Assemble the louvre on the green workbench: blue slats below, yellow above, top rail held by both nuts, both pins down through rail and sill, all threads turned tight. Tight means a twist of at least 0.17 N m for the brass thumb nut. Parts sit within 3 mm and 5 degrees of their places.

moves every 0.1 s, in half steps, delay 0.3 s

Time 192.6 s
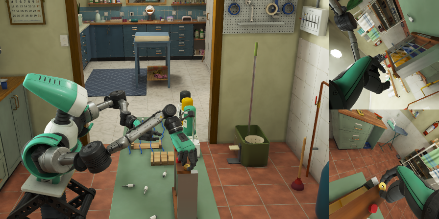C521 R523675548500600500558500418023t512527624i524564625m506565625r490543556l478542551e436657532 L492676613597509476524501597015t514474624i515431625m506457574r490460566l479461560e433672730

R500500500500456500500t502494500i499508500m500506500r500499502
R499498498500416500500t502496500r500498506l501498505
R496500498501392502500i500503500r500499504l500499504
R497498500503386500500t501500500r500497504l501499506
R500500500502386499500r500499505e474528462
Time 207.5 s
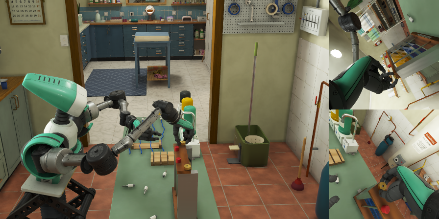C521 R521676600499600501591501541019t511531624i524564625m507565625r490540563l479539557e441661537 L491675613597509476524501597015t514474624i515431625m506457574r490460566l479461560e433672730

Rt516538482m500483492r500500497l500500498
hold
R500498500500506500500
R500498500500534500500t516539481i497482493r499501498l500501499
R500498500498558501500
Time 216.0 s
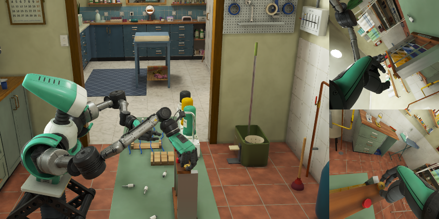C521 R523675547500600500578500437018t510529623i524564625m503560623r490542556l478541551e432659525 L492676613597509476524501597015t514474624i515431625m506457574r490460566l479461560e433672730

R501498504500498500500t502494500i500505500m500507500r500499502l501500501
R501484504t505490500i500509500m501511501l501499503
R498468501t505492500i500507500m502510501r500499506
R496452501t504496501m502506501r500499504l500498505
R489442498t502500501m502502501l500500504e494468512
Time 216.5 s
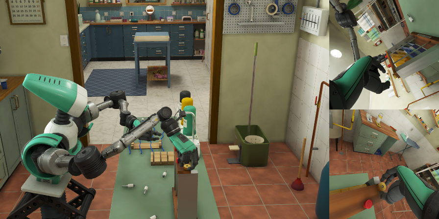C521 R524674548500600500578500438031t511523624i524570625m503568624r490541557l478541552e433658526 L492676613597509476524501597015t514474624i515431625m506457574r490460566l479461560e433672730

R474438499r499501504l500500502
R460442500l500500502
R460454500t500501500
R469468498r500500502
R483484497l501500501
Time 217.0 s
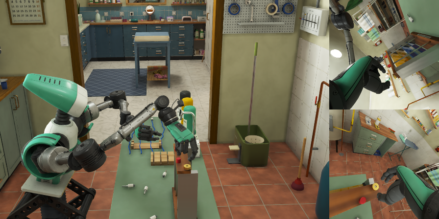C521 R519661547500600500578500438040t515519624i524574625m506574625r490541564l478540557e431652527 L492676613597509476524501597015t514474624i515431625m506457574r490460566l479461560e433672730

Rl501500501
hold
Rl500500501
hold
hold
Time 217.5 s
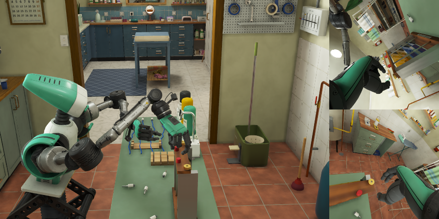C521 R515657547500600500578500438039t515519624i524574625m506574625r490541566l479539559e430650526 L492676613597509476524501597015t514474624i515431625m506457574r490460566l479461560e433672730

hold
hold
hold
hold
hold
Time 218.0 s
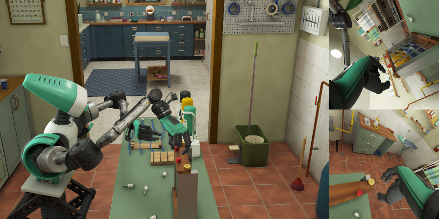C521 R515657547500600500578500438039t515519624i524574625m506574625r490541566l478539560e430650526 L492676613597509476524501597015t514474624i515431625m506457574r490460566l479461560e433672730

hold
hold
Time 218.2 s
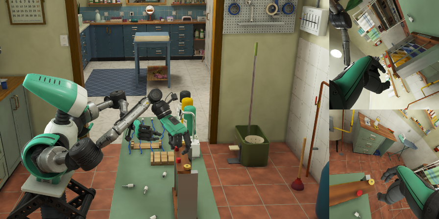C521 R515657547500600500578500438039t515519624i524574625m506574625r490541566l478539560e430650526 L492676613597509476524501597015t514474624i515431625m506457574r490460566l479461560e433672730

hold
hold
hold
hold
hold
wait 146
done
